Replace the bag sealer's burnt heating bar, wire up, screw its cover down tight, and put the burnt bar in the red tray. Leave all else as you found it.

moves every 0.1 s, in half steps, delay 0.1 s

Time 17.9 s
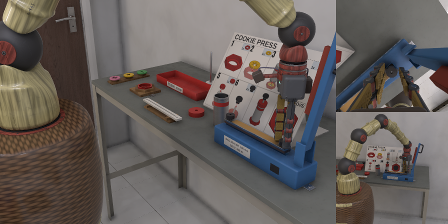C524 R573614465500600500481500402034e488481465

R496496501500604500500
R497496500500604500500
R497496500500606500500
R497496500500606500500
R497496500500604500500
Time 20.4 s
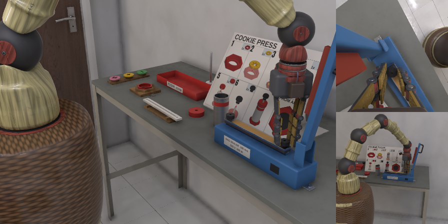C524 R573614465500600500401500483025e488481465

R497496500499396499500
R497496500499394499500
R497496500499394499500
R497496500499394499500
R497496500497394500500
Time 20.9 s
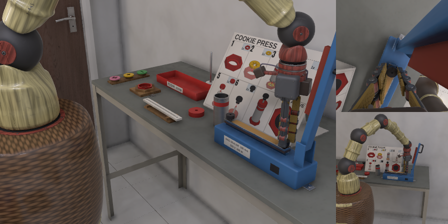C524 R573614465500600501456501410025e488481465

R497496500497394500500
R497496500497396500500
R497496500497396500500
R497496500497394500500
R497496500499394499500
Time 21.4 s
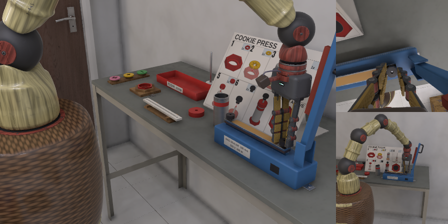C524 R573614465500600501547501412025e488481465

R497496500499394499500
R497496500499398499510
R497496500497416500508
R497496500497438500500
R499496501499466499500
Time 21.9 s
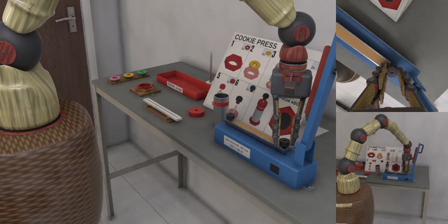C524 R573614465499600500597501477027e488482465

hold
hold
R496496501
hold
hold
hold
